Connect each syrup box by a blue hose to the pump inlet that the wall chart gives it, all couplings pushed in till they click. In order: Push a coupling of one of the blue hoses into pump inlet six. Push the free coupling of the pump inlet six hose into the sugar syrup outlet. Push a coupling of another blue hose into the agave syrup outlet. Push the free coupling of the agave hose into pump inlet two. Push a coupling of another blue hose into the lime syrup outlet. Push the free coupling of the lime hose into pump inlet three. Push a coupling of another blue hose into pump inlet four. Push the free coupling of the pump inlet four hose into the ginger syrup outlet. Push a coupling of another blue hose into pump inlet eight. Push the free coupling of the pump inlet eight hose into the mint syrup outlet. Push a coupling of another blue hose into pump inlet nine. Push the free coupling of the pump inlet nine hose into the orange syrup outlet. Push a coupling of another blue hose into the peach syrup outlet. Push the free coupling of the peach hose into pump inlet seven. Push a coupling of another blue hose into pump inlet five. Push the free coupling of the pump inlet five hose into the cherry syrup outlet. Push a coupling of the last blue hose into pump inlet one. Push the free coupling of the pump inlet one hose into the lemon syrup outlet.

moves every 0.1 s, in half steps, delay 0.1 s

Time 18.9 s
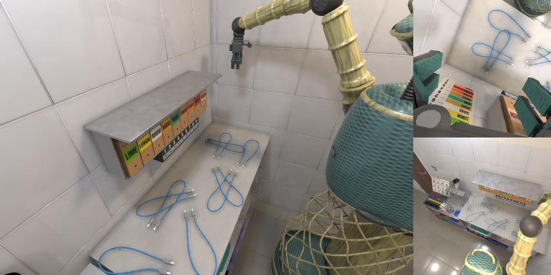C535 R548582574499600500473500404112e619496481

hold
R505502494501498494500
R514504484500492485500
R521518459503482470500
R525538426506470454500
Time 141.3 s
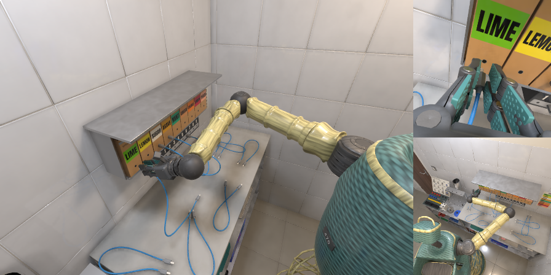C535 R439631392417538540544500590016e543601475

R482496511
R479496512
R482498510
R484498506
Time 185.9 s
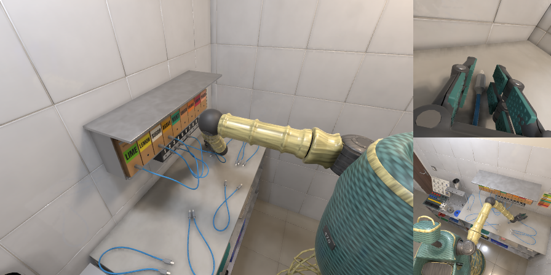C535 R499717550462537585591500541030e505602427

hold
hold
hold
R499504502498500499500
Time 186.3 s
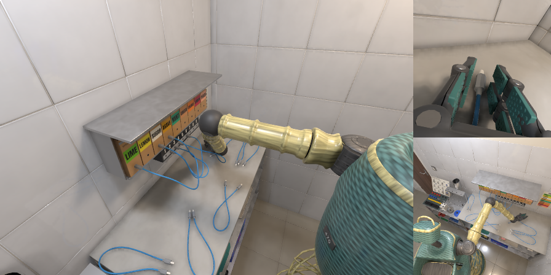C535 R499717550462537585591500541029e505602428

R498506504
R501498498500500500500
hold
hold
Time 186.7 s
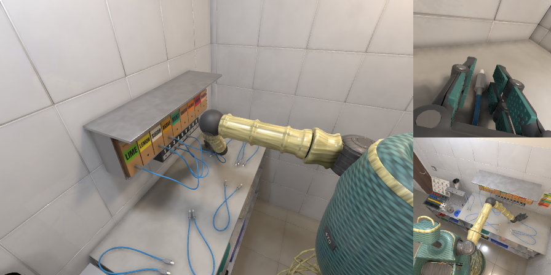C535 R499718550462538585591500541030e505602428

hold
hold
hold
R498498499500500500471
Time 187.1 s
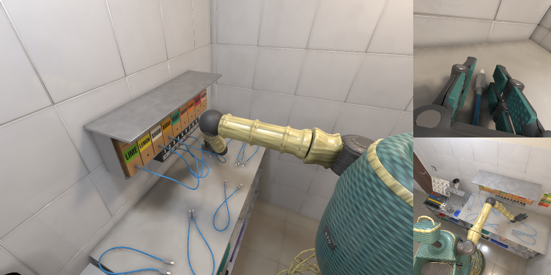C535 R499718550462537585591500541030e505602428

hold
hold
hold
hold
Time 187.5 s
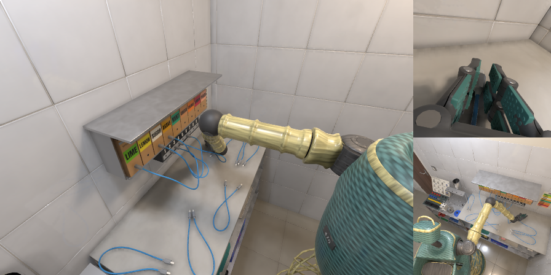C535 R499718550462538585591500541016e505602428

R501486494
R499468488
R496440470498498499500
R494414447497496497500e493406462
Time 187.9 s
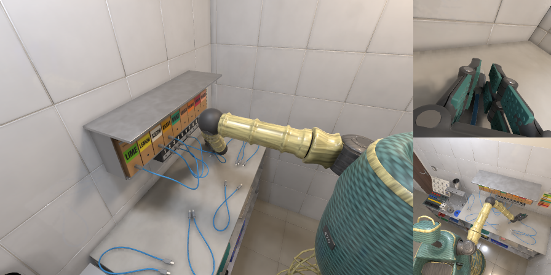C535 R499713549462538584591500541016e504595425

R491398430494494493500e497378448
R488396420490494489500e505366441
R486398415485492484500e517354439
R485400414481490480500e534346445
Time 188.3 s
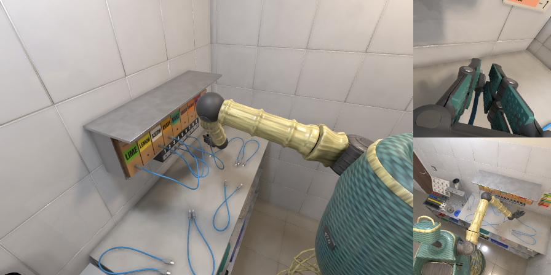C535 R496692533460545580589497545016e506567413

R485402414478488481500e551342455
R485402412479486484500e570344464
R485402412483482490500e581352473
R485402412488478497500e589364479
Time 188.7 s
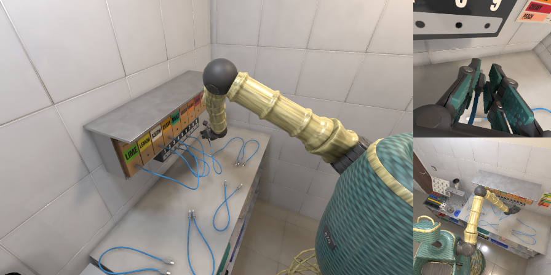C535 R493671514460561569584494554016e519535404

R485400414495472506500e589380484
R485400414503466517500e584400486
R484402416511462523500
R480404418516458527500e541450459
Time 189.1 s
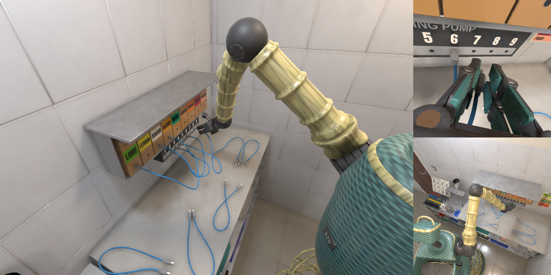C535 R490650496442557558570499571016e535513398

R475412429515460525500e527466464
R472424441512464521500e531470486
R475448464509472515500e525478503
R477470487505484509500e514490508
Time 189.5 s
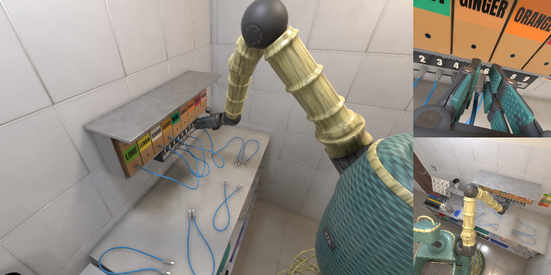C535 R485632481420541544549501587016e541507393

R483488499503492503500e506498507
R490496498e501500503
hold
hold
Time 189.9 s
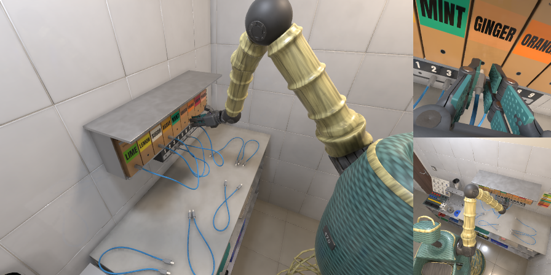C535 R482630481417538541544500590016e542506394

hold
hold
hold
R500502500
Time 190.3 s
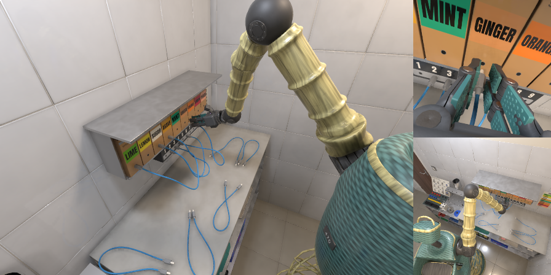C535 R482630481417538541544500590016e542506394

hold
hold
hold
R501498498
